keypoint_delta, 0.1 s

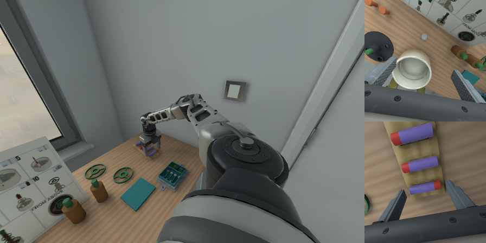R -175 496 557, 0 100 0, 66 0 75, 79. L -421 271 79, 0 100 0, 26 0 97, 110. Base. Camera 1332, 0 48 88, 100 0 0

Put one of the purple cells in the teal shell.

R501503500 B500500500
